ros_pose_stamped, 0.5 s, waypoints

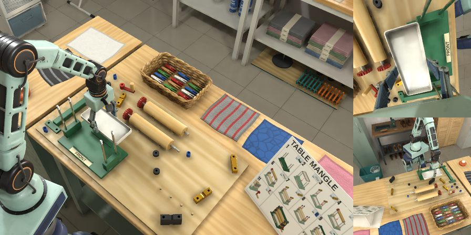R 437 -65 115, 1 0 -100, -95 31 -1, 89. Base. Camera -270 -619 1253, 58 20 -79, 37 -93 3
pose: {position: {x: 0.4367, y: -0.0655, z: 0.1154}, orientation: {x: -0.586, y: 0.811, z: -0.003, w: 0.005}}
gripper: {position: 0.0893}
base: {forward: 0.0000, left: 0.0000, turn_left: 0.000}

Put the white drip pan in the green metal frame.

pose: {position: {x: 0.3745, y: -0.0450, z: 0.0983}, orientation: {x: -0.585, y: 0.811, z: -0.003, w: 0.005}}
gripper: {position: 0.0837}
base: {forward: 0.0001, left: 0.0000, turn_left: 0.000}
